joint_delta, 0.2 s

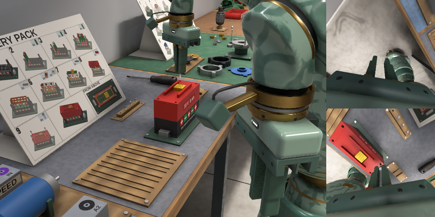R joints 126 38 -105 124 -104 96 -159, 407 -130 137, 0 0 -100, 53 -85 0, 8. L joints 91 96 -61 114 148 -133 77, 364 485 176, 0 0 -100, 14 -99 0, 21. Torso joints 239. Base. Camera 509 838 467, -5 -90 -42, -100 6 0

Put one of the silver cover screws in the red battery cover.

R494499497503495495506493 B500500500
